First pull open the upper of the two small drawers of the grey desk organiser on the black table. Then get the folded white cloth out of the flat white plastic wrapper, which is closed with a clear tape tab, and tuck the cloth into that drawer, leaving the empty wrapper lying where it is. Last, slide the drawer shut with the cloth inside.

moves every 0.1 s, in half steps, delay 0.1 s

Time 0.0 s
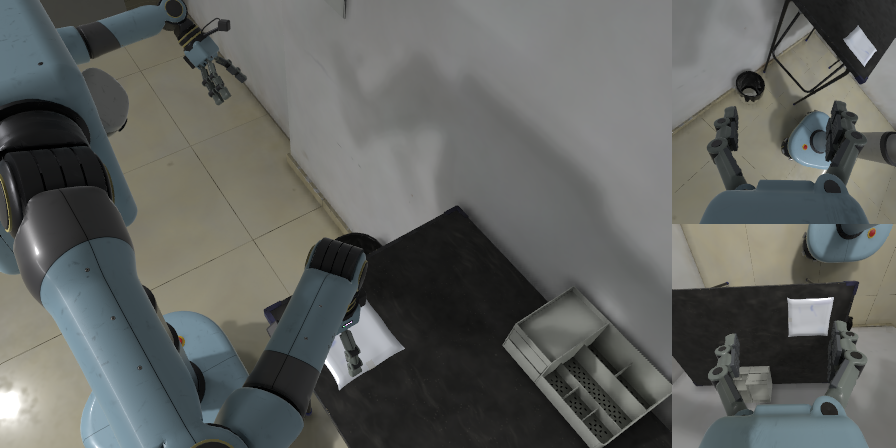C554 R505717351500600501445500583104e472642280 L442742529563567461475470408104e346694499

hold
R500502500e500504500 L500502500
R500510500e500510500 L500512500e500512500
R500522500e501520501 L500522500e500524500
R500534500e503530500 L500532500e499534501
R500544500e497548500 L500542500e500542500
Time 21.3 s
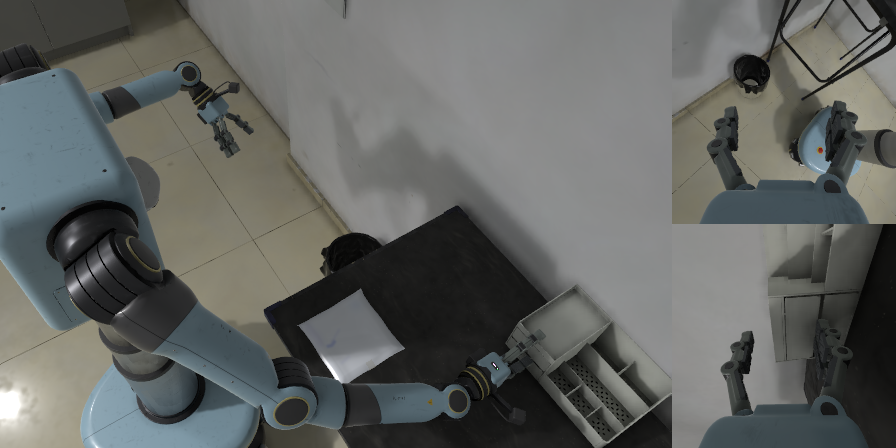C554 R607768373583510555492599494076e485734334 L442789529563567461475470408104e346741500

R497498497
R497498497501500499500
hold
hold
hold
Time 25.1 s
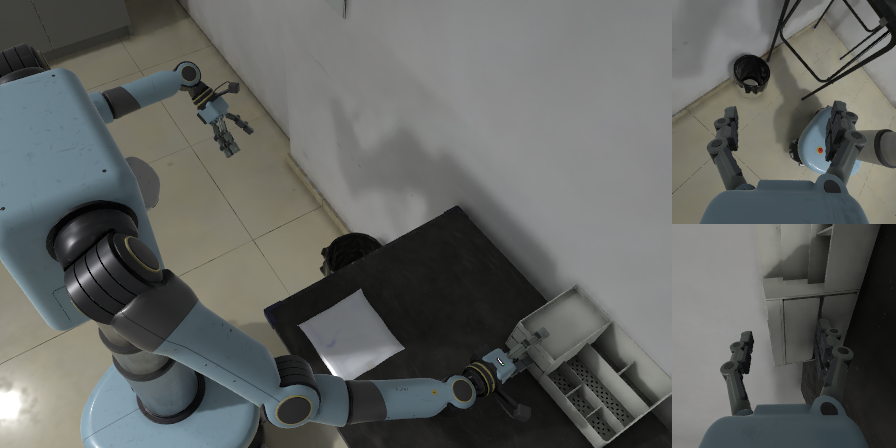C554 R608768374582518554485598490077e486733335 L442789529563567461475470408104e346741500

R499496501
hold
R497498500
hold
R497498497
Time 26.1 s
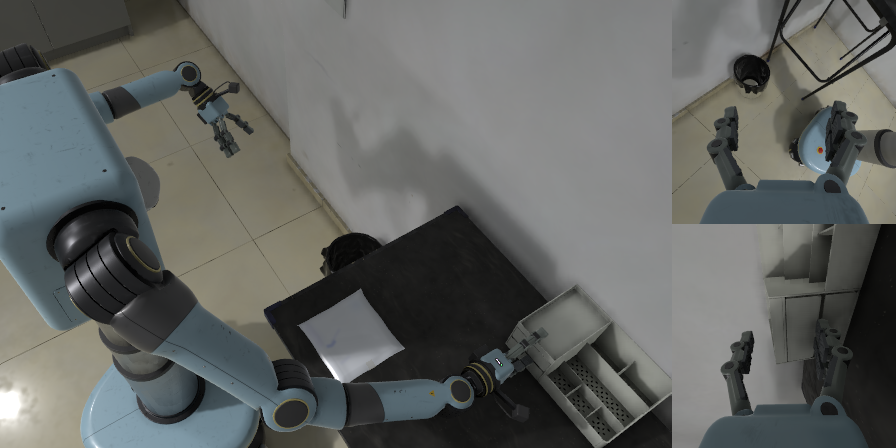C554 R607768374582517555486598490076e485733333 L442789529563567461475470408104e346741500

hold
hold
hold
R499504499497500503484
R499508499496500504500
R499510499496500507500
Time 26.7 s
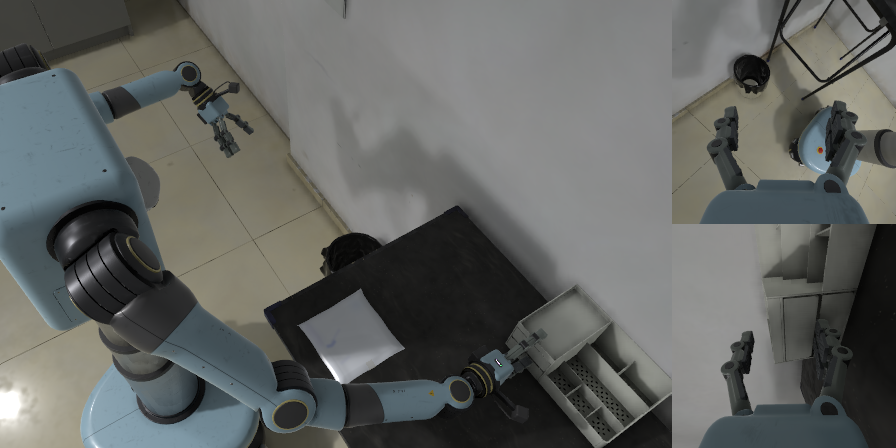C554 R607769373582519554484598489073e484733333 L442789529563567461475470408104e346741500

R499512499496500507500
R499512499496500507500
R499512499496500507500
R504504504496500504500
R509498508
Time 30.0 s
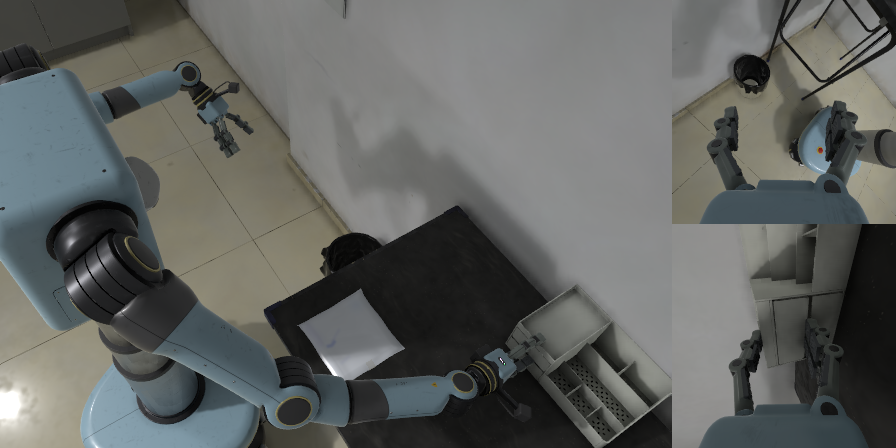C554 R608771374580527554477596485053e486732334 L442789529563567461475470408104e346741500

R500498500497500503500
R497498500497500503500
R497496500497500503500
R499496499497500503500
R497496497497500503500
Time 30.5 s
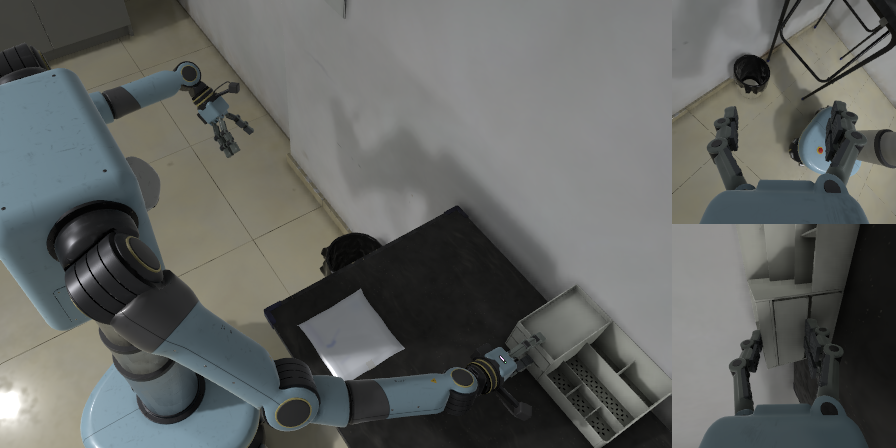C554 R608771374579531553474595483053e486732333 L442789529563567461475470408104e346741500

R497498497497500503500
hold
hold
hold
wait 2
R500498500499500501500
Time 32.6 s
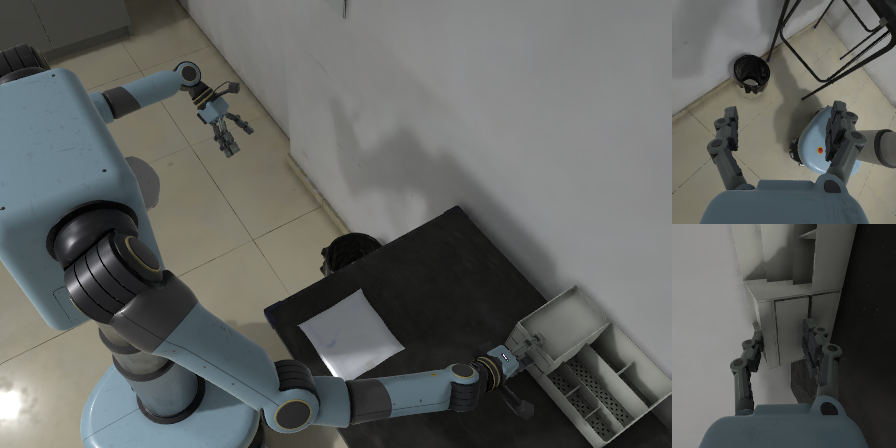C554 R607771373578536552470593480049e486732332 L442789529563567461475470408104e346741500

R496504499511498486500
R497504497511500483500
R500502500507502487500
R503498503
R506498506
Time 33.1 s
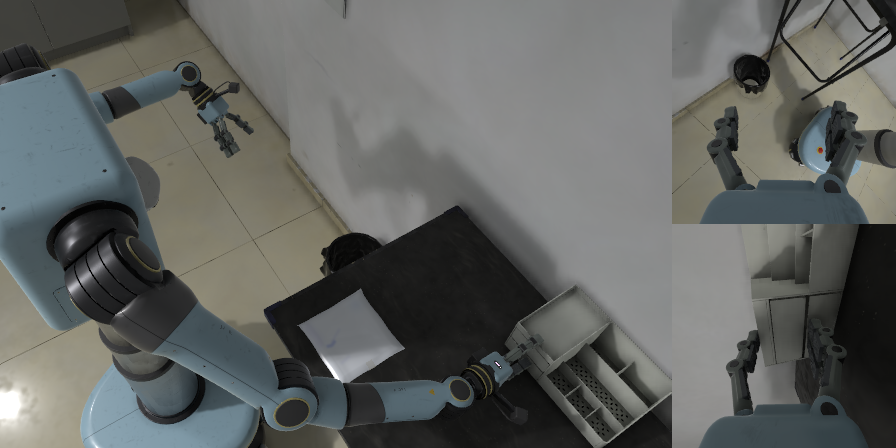C554 R607772373581523554481597487062e485733334 L442789529563567461475470408104e346741500

R506498503
R503498503
R501496501
R501494501
hold
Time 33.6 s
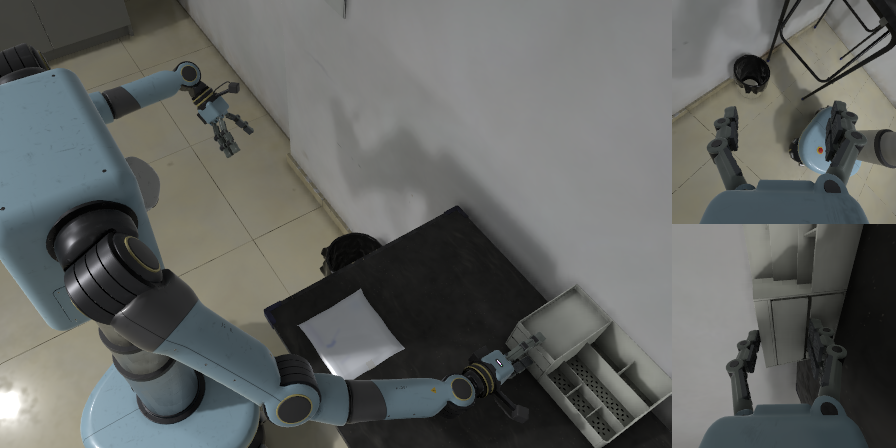C554 R608772374581523554481597487062e486733335 L442789529563567461475470408104e346741500

R501494501
hold
hold
R500498500500500500489
hold
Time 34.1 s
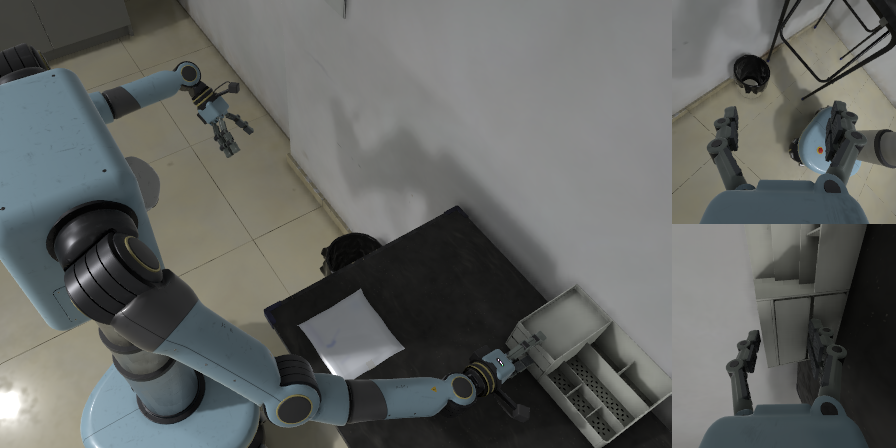C554 R608771374581523554481597487062e486733335 L442789529563567461475470408104e346741500

hold
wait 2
R500498503
hold
R500500503
hold
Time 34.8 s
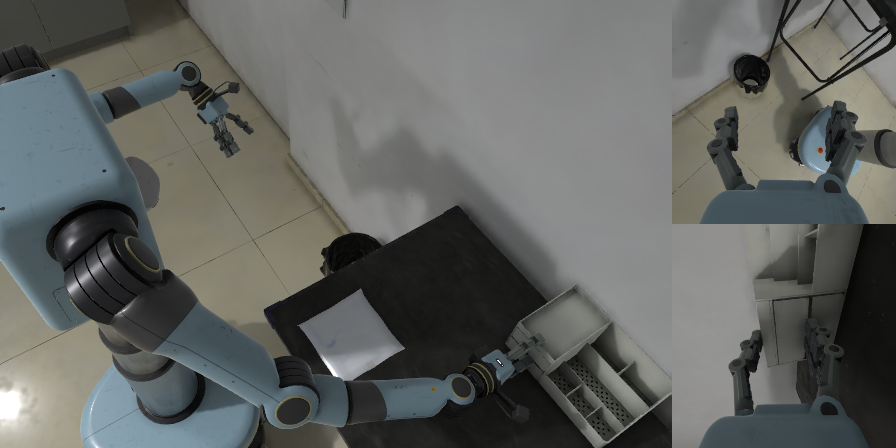C554 R608771373581523554481597487054e486733334 L442789529563567461475470408104e346741500

hold
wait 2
R500500503501498499492
hold
R500500503501500499504
hold
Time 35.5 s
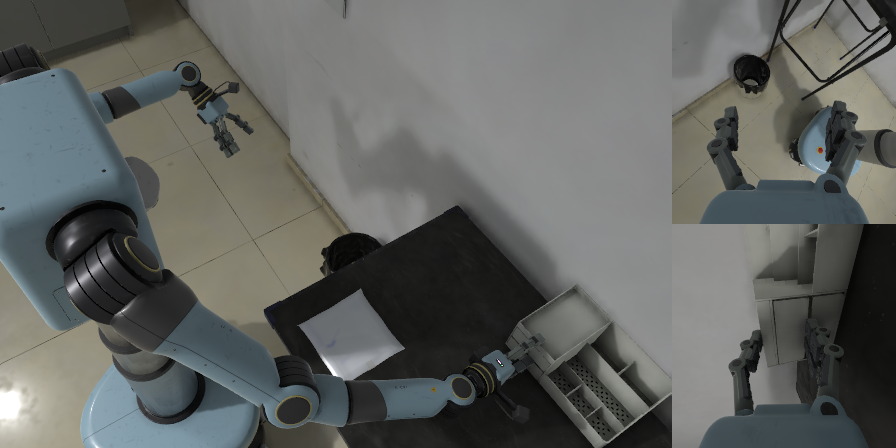C554 R608771373581523554481597487054e486733335 L442789529563567461475470408104e346741500

R500500503500498500500
R499498501497498506500
R497498500495500509500
R496498499495500509500
R496498499496500507500
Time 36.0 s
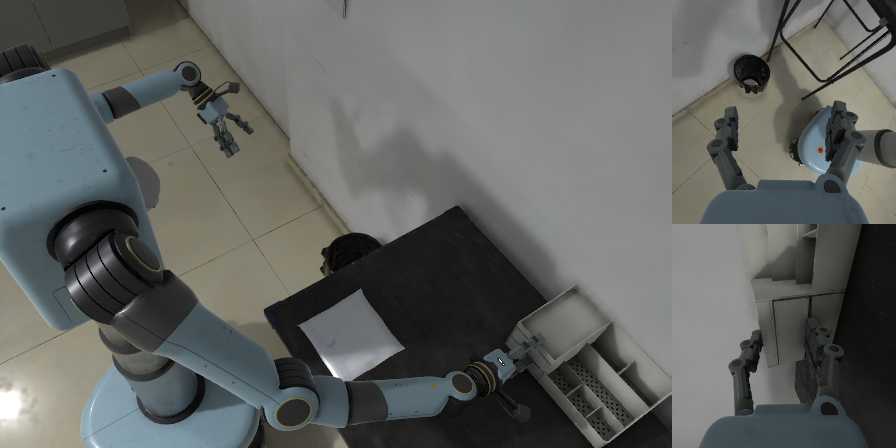C554 R608771374580527553477596485054e485733334 L442789529563567461475470408104e346741500

R497498497
R497498497500500500510
R497498497500500500507
hold
hold
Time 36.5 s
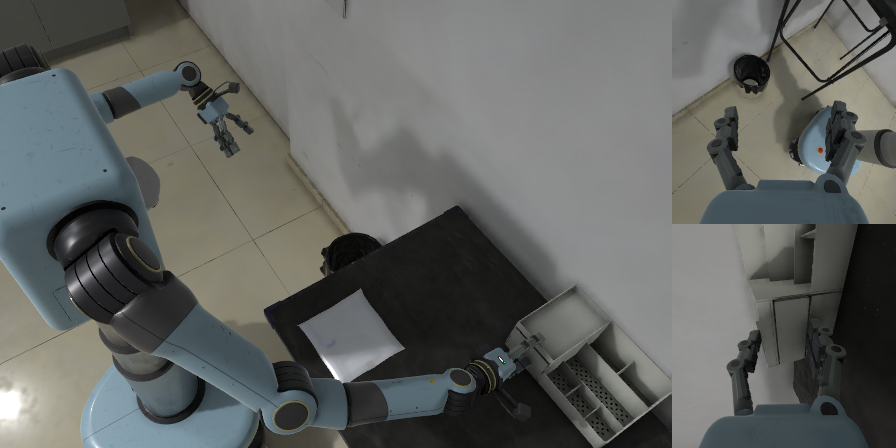C554 R607771373579531553474595483063e485733332 L442789529563567461475470408104e346741500

hold
hold
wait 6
R496500499505498491500
R491502497512498481500
R489506495515500478500
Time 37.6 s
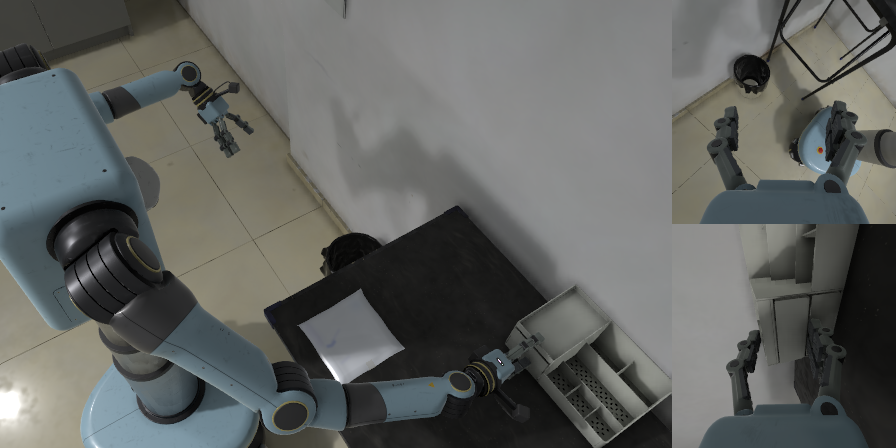C554 R606771373580526554478597485061e485733332 L442789529563567461475470408104e346741500

R491504495515500478500
R491502495515500478500
R491502495514502480493
R496506496508502486500
R500510500
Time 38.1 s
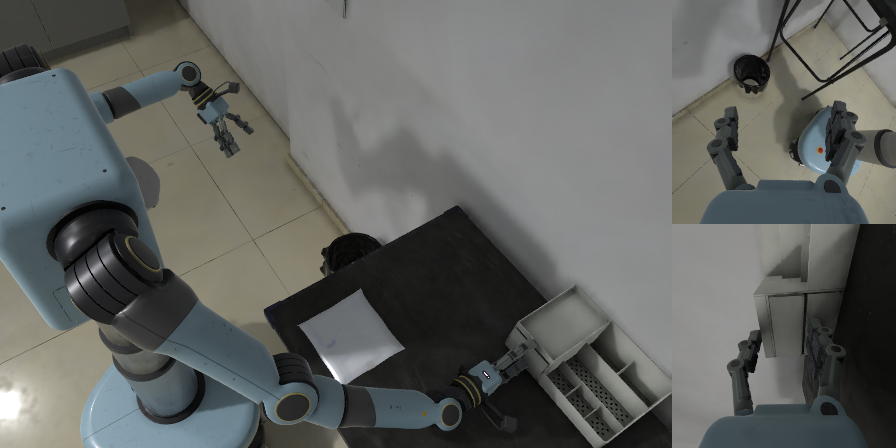C554 R604773371583502555498600499054e486733338 L442789529563567461475470408104e346741500

R504508504
R506502506
R506500503
R506500503
hold
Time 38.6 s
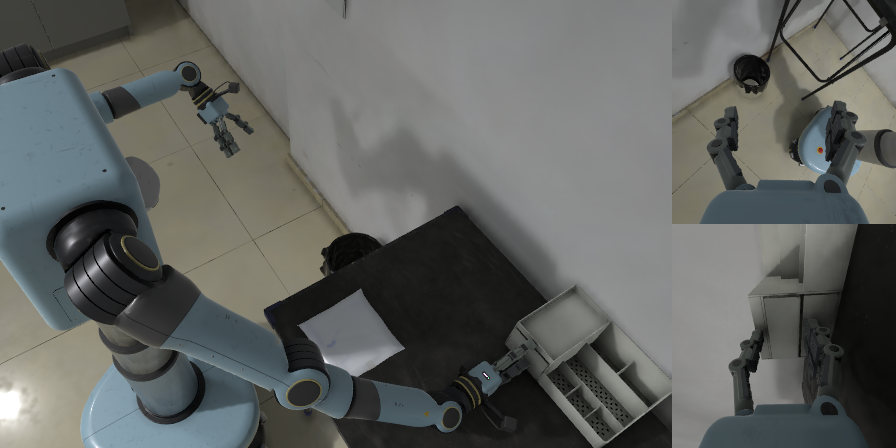C554 R605774372583502555499600499054e490730341 L442789529563567461475470408104e346741500

hold
hold
R501500501
R503500503500500500481
hold
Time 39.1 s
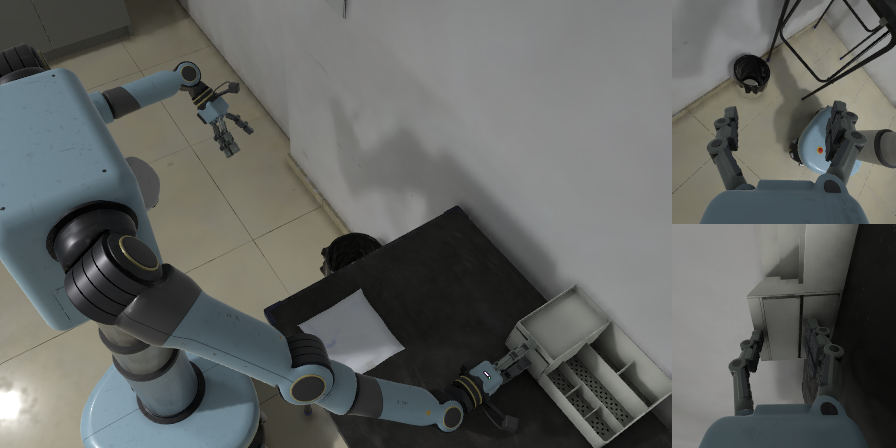C554 R606774372583502555499600499054e491729343 L442789529563567461475470408104e346741500

hold
hold
R500500500
hold
hold
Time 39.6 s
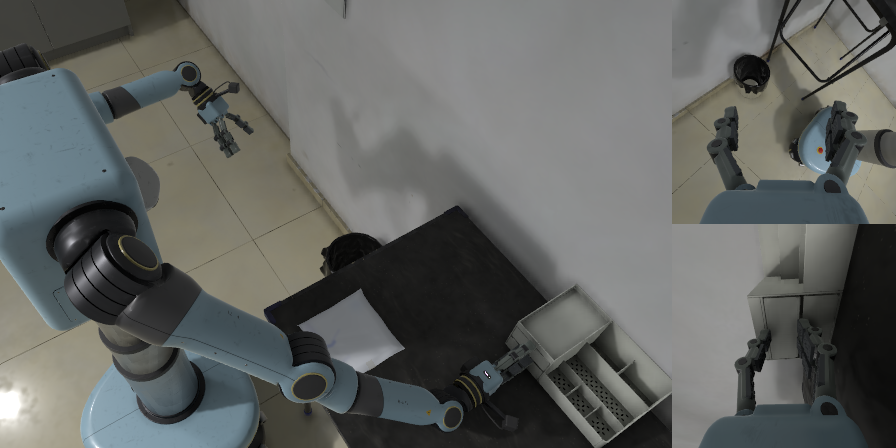C554 R606774372583502555499600499035e492728344 L442789529563567461475470408104e346741500

hold
R501498501
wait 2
R496496496500500500526
R488492492
R490488493497500503500
R499484499495500509500
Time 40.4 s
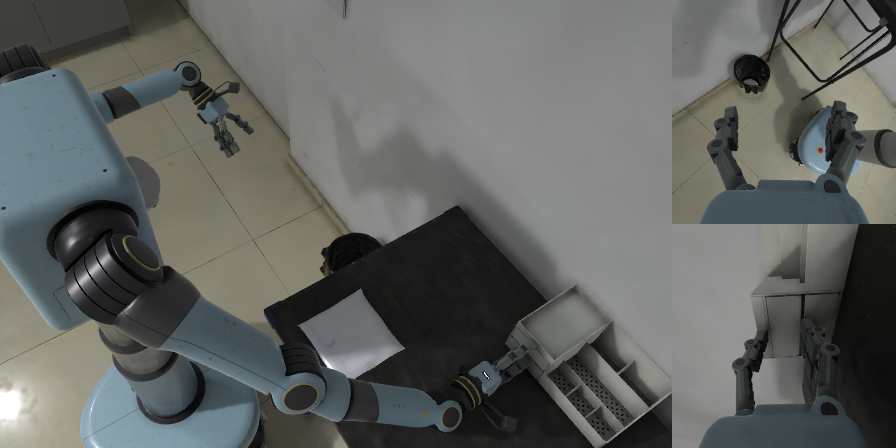C554 R604773372583502555498600499049e488732340 L442789529563567461475470408104e346741500

R504488504489498517500
R509496505485500522500
R510500504488502519500
R509504503492500512500
R507502504496500507500
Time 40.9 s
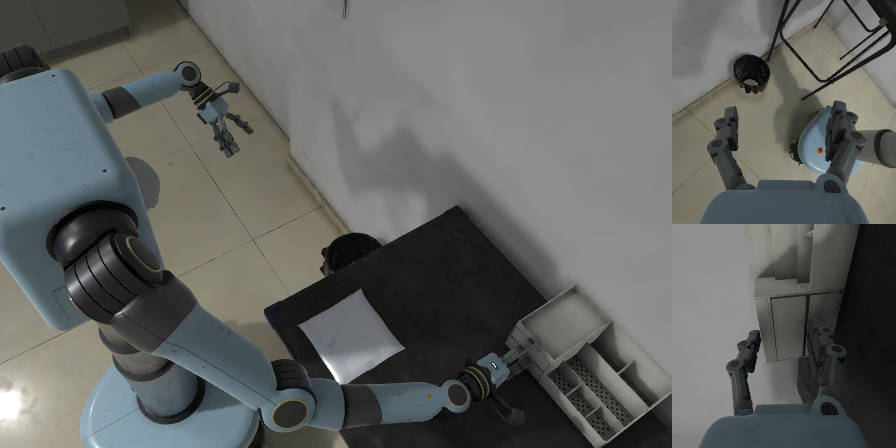C554 R606772373581521554483598488061e485733334 L442789529563567461475470408104e346741500

R506500503
R506498506500500500500
R506498506
R503498503
R501496501
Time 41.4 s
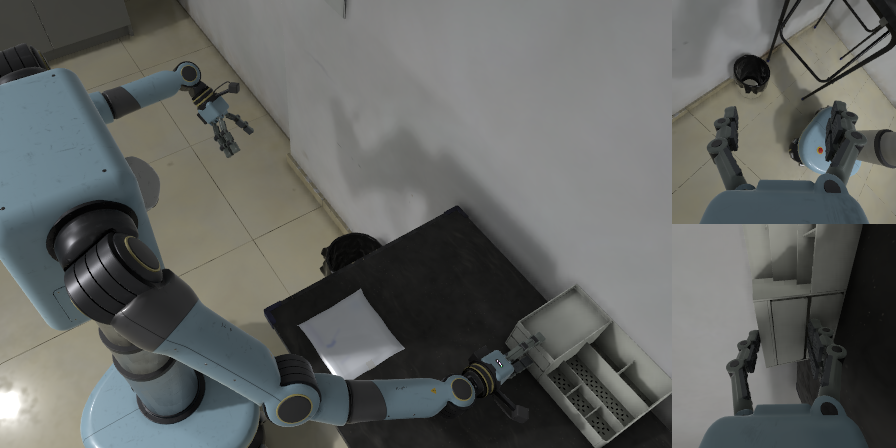C554 R608772374581523554481597488061e486733335 L442789529563567461475470408104e346741500

R501496501
R501494501
hold
R500494500500500500488
R499500499500500500500
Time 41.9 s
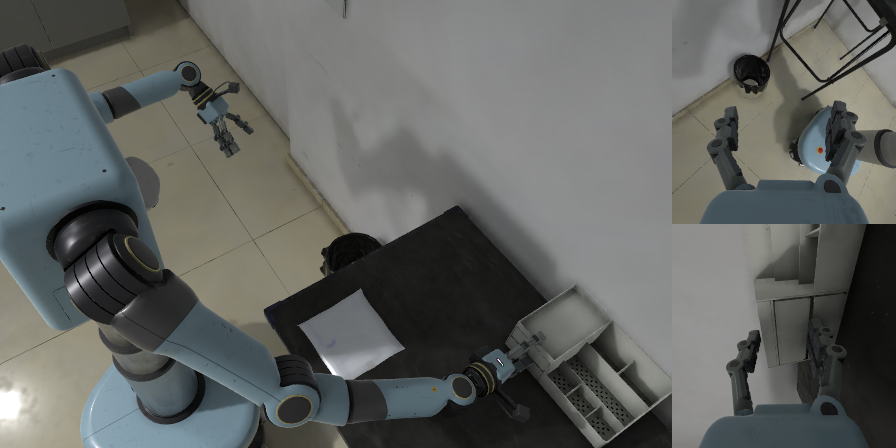C554 R608771374581523554481597487061e486733335 L442789529563567461475470408104e346741500

hold
hold
hold
hold
R501500501501498499492
hold
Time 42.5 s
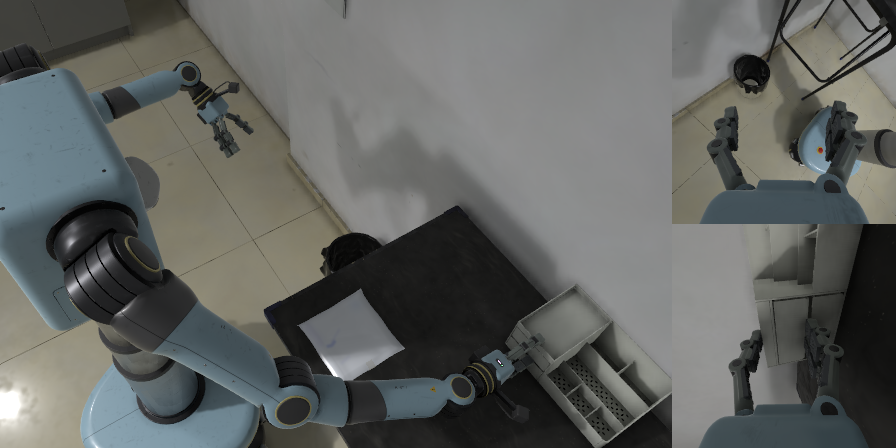C554 R608771374581523554480597487054e486733335 L442789529563567461475470408104e346741500

hold
hold
R500500503499500501500
R499500501496500504500
R497498500495500509500
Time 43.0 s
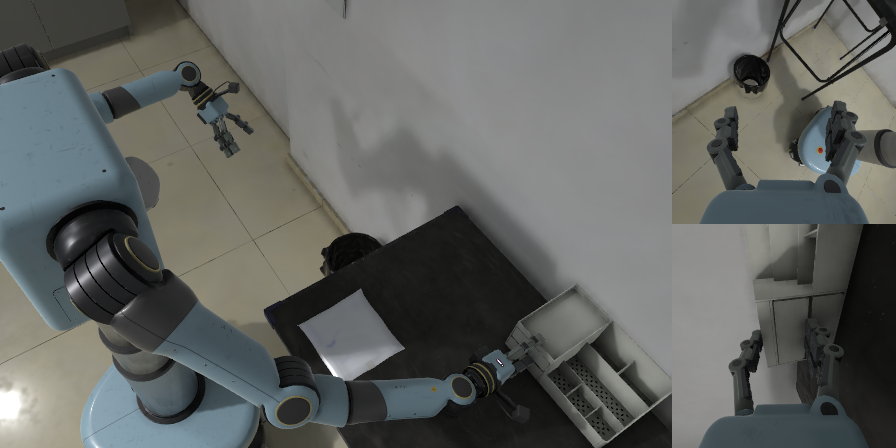C554 R608771374581525554479597486054e486733334 L442789529563567461475470408104e346741500

R494498497493500510500
R494498497496500507500
hold
R497498497500498500510
R499498499500500500509
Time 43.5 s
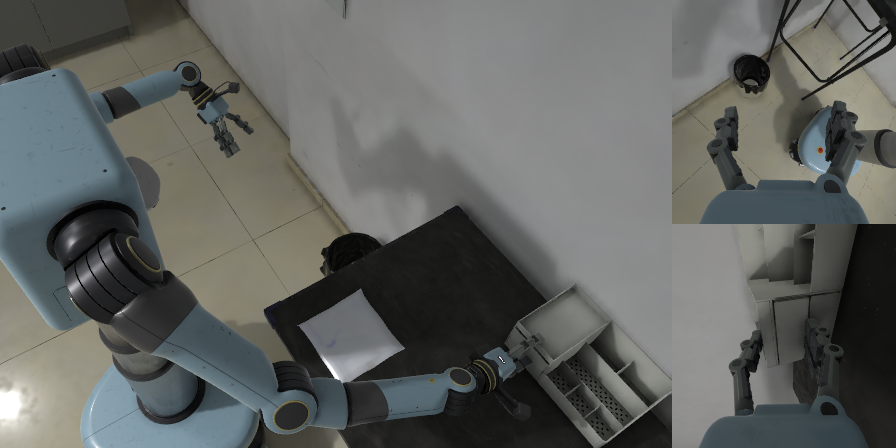C554 R607771373579531553474595483053e485733332 L442789529563567461475470408104e346741500

hold
hold
hold
hold
R499500499501498499500
R496500499504498493500
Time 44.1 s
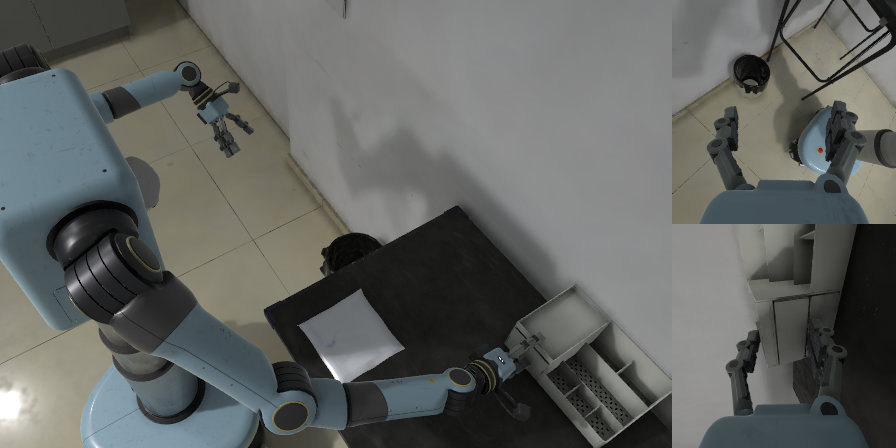C554 R607771373579531553474595483063e485733332 L442789529563567461475470408104e346741500

R494502497508500488500
R493504496508500488500
R497502497505500491500
R504500501
R509496505
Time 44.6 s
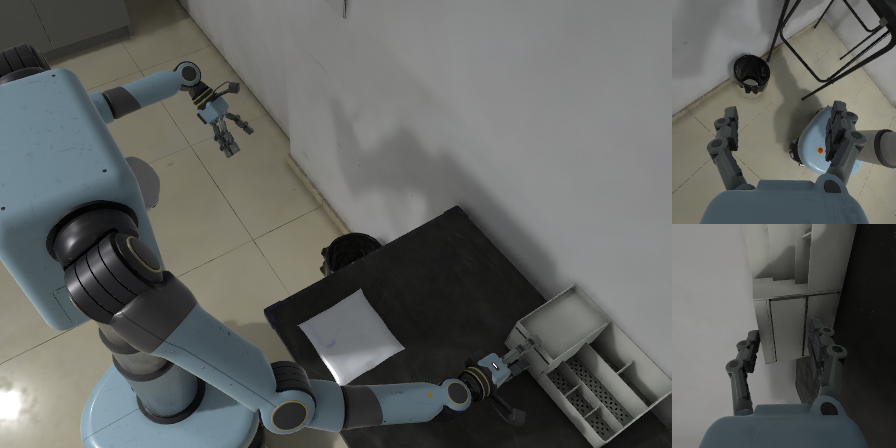C554 R606772373581521555482598488063e484734333 L442789529563567461475470408104e346741500

R510498507
R507498507
hold
R500500500501500499500
R500500500
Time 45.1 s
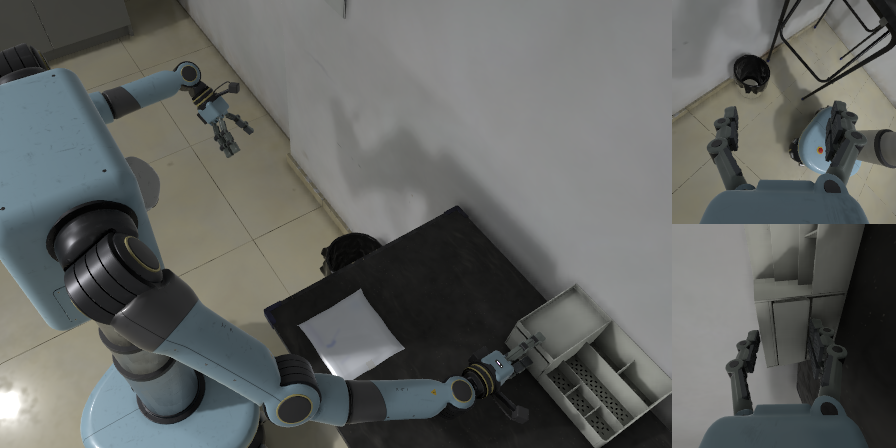C554 R608771374581521555482598488063e486733335 L442789529563567461475470408104e346741500

hold
hold
R500496500
hold
R500494500
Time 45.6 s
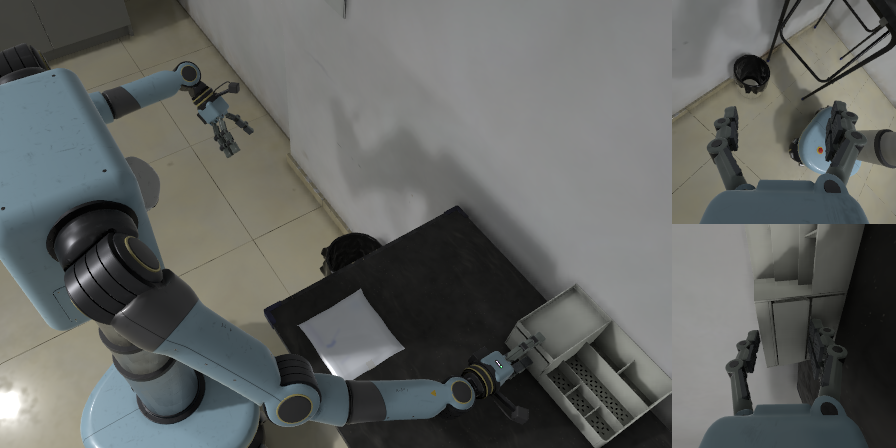C554 R608771374581521555483598489063e486733335 L442789529563567461475470408104e346741500

R500492500
R500494500
R500494500
R497494500
R496494499
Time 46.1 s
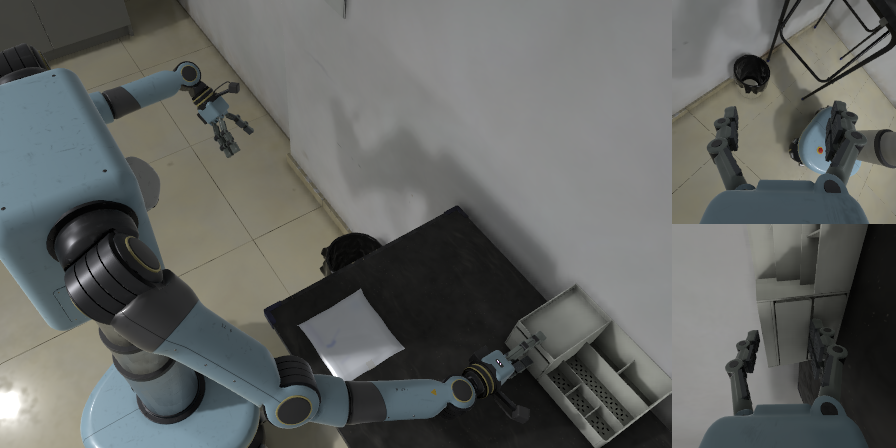C554 R608770374581521555483598488064e486733335 L442789529563567461475470408104e346741500

R494498497
R496498496
R493498496
R491498495
R491498495
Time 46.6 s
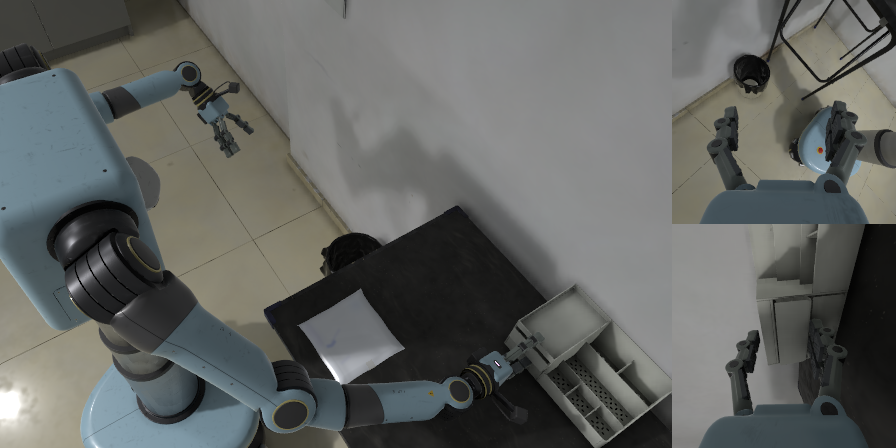C554 R606770373581521555483598488063e484734332 L442789529563567461475470408104e346741500

R491496495
R491498495
R491498495
R494498494
R494498494
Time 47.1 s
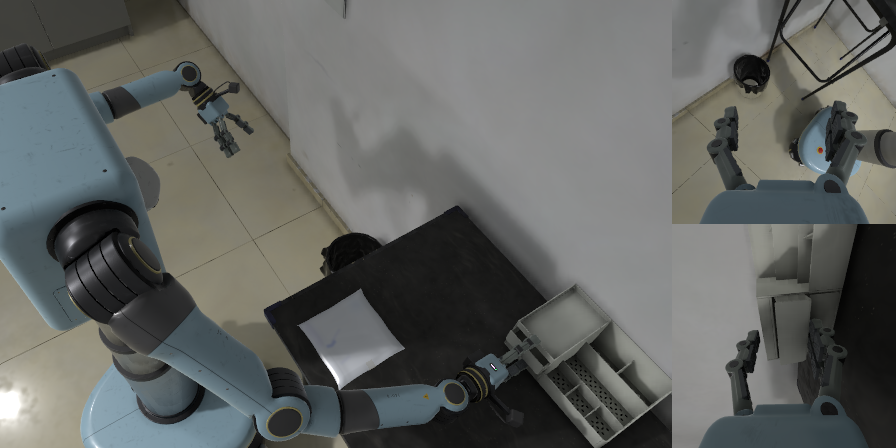C554 R604770371581521555483598488063e482735330 L442789529563567461475470408104e346741500

R491498495
R491498495
R491498495
R493498496
hold
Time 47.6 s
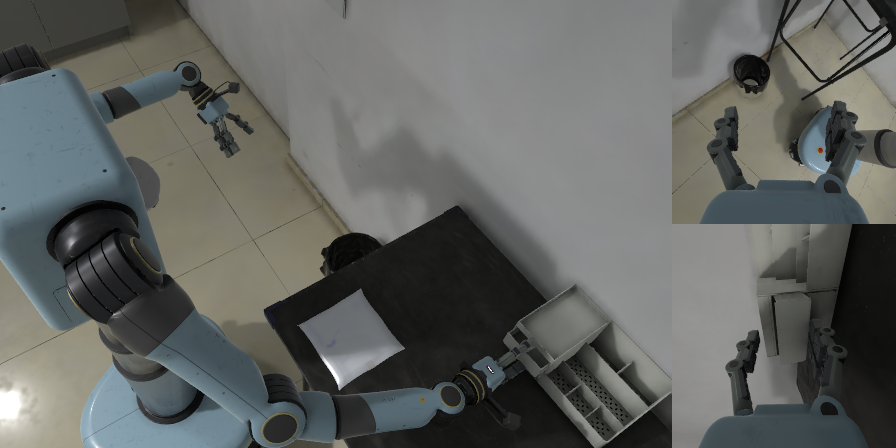C554 R602770370581521555483598488063e480735328 L442789529563567461475470408104e346741500

R497498500
hold
hold
R499504499
R499512499500500500497
R496518499503500497500
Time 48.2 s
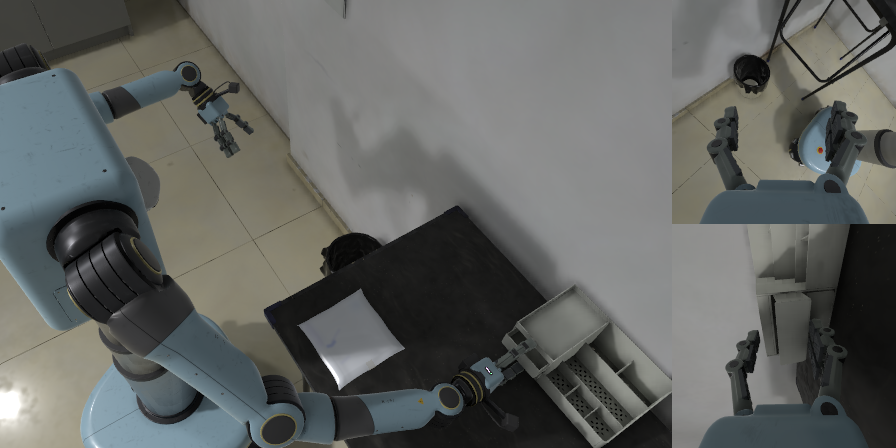C554 R602771370581521555483598489063e480735327 L442789529563567461475470408104e346741500

R494520497503500494500
R499514499
R504504501
R504500504
R501500501
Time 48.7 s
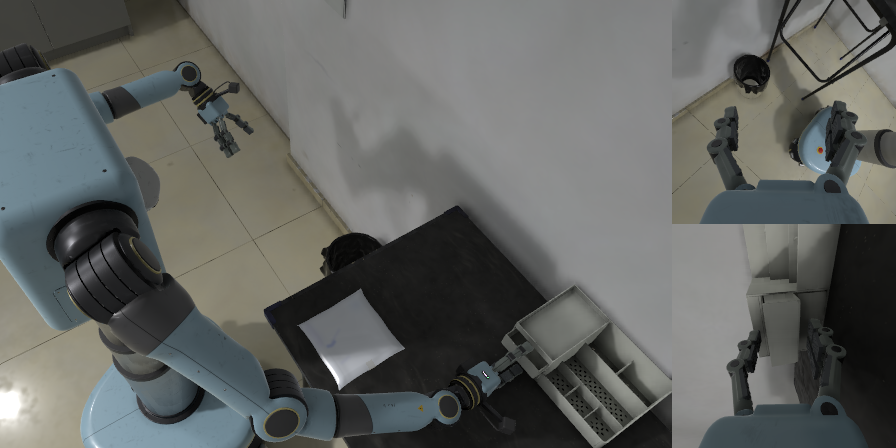C554 R602774370582518555486598490060e481736330 L442789529563567461475470408104e346741500

hold
R499500499500500500475
hold
hold
R500498500
hold
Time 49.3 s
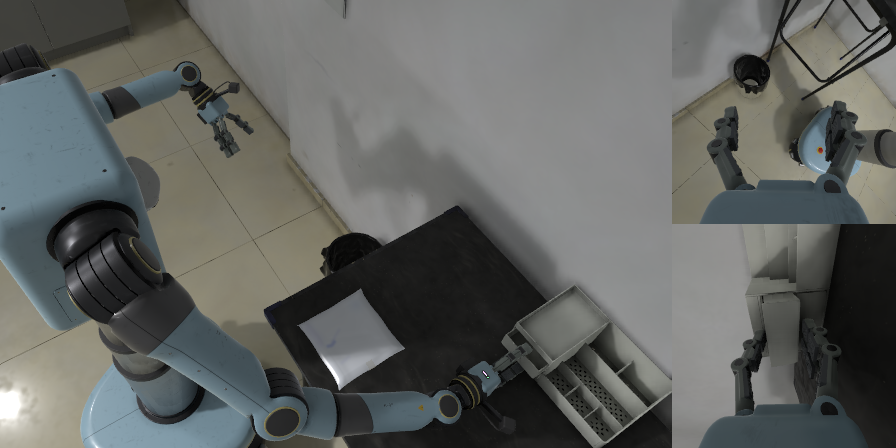C554 R602774370582518555486598490039e481736330 L442789529563567461475470408104e346741500

hold
R499500499
R491500492500502500495
R478500485
R465498475
R453498469
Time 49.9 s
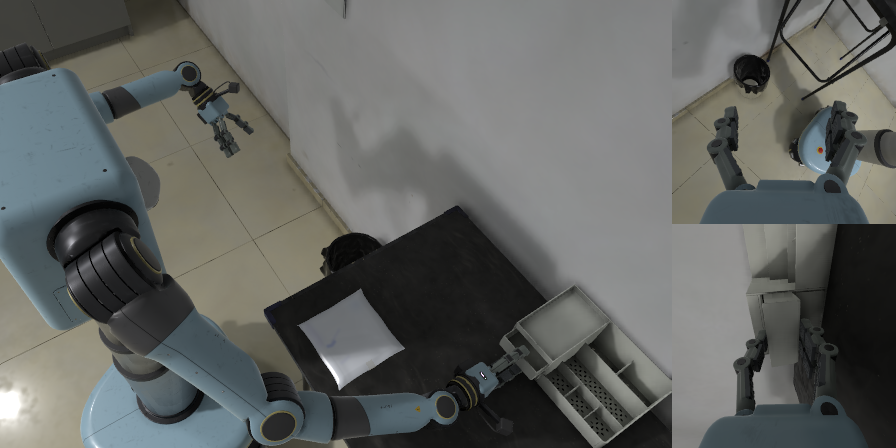C554 R600774369582518554485598490039e478737328 L442789529563567461475470408104e346741500

R448498464
R445498465
R445498465
R448498467503498500500
R461498474
